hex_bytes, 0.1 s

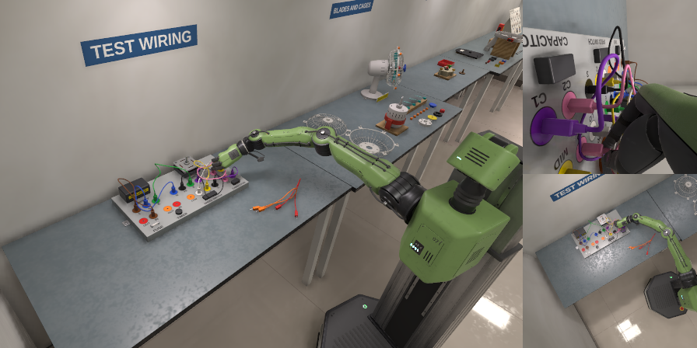R -124 891 1195, -68 65 33, -48 -7 -87, 0, tips 9 41 122, 16 54 124, 7 45 63, -10 43 56. Base. Camera 957, 5 61 79, 100 -9 0

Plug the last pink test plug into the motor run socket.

807802800800800800FFF800800800800800800800800800800800800800800800
